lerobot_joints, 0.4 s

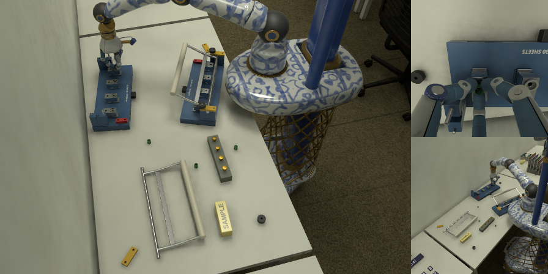R joints 23 65 0 53 0 63 -74, 633 -247 77, 0 0 -100, 64 77 0, 9, tips 0 -12 146, 9 6 146, -12 7 146. Torso joints 574. Base. Camera 575 1054 1158, -15 -60 -78, -97 25 0
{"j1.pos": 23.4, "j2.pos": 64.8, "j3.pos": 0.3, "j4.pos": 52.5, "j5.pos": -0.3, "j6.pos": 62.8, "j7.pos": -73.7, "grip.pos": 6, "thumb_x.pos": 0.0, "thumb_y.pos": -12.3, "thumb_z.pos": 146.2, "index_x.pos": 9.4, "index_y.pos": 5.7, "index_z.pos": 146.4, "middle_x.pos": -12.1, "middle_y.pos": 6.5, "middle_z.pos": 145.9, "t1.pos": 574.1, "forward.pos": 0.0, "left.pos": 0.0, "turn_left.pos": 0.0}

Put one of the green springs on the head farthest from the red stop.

{"j1.pos": 23.4, "j2.pos": 64.7, "j3.pos": 0.3, "j4.pos": 52.7, "j5.pos": -0.3, "j6.pos": 62.6, "j7.pos": -73.8, "grip.pos": 5, "thumb_x.pos": 0.0, "thumb_y.pos": -13.3, "thumb_z.pos": 146.2, "index_x.pos": 10.4, "index_y.pos": 5.6, "index_z.pos": 146.4, "middle_x.pos": -13.2, "middle_y.pos": 6.6, "middle_z.pos": 145.9, "t1.pos": 574.1, "forward.pos": 0.1, "left.pos": 0.1, "turn_left.pos": 0.0}
